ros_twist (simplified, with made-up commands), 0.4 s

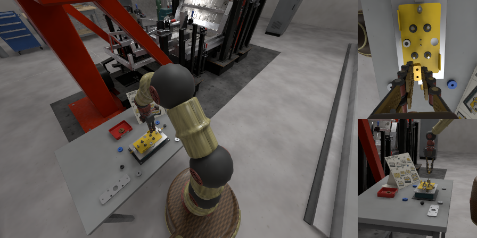R 544 -49 191, -1 -1 -100, 100 7 -1, 14. Base. Camera 34 140 924, 47 -42 -77, -66 -75 0

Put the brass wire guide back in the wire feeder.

twist: {linear: {x: 0.016, y: 0.102, z: -0.140}, angular: {x: 0.00, y: 0.00, z: 0.00}}
gripper: {position: 0.008}
cmd_vel: {linear: {x: 0.000, y: 0.000}, angular: {z: 0.000}}
